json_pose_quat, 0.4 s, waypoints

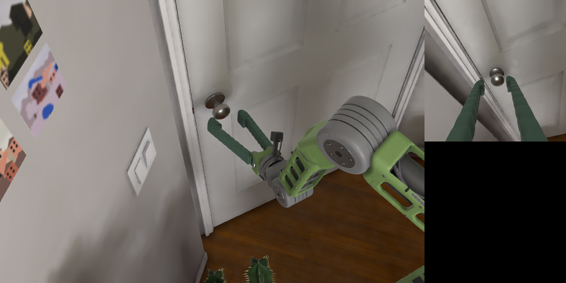R 241 -794 933, 2 -94 -33, -96 7 -26, 71. Camera 628 -14 2297, -20 -47 -86, -87 49 -7
{"arm": {"position": [0.241, -0.794, 0.933], "rotation": [0.342, 0.500, -0.646, 0.464], "gripper": 0.071}}

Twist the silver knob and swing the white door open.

{"arm": {"position": [0.236, -0.851, 0.907]}}
